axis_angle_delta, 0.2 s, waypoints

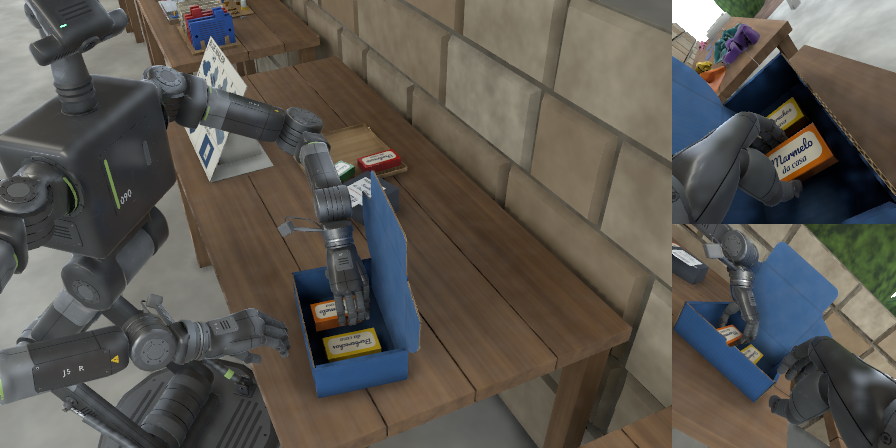R 420 -200 151, 30 30 -91, 64 64 42, 31, tips 15 24 124, 21 70 125, 4 69 126, -12 70 121, -27 72 110. L 479 27 42, 0 0 -100, -51 86 0, 50, tips 15 -14 124, 22 -78 125, 4 -78 125, -13 -78 122, -28 -90 109. Base. Camera 810 -832 973, -28 74 -61, 95 31 -6

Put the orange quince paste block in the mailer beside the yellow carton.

right position: 0.0 0.0 0.0; gripper: 3.1; thumb: 0.0 0.0 0.0; middle: 0.0 0.0 0.0; ring: 0.0 0.0 0.0; little: 0.0 0.0 0.0
left position: 0.1 0.0 -1.3; rotation: -0.41 -0.82 0.39 0.2; gripper: 3.5; thumb: 0.0 -1.8 -0.3; index: 0.0 1.0 -0.2; middle: 0.0 0.5 -0.1; ring: 0.0 0.3 0.0; little: 0.0 0.0 0.0
base: 0.0 0.0 0.0
